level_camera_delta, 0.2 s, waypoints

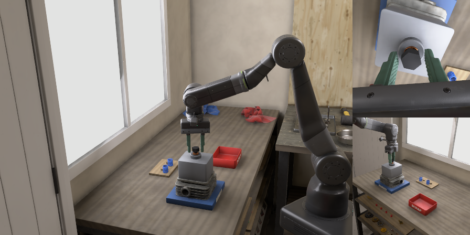R 56 580 1348, 0 100 0, -100 0 1, 40. Base. Camera 785, -1 31 95, 100 4 0

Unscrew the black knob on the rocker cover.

R499500501500553500500
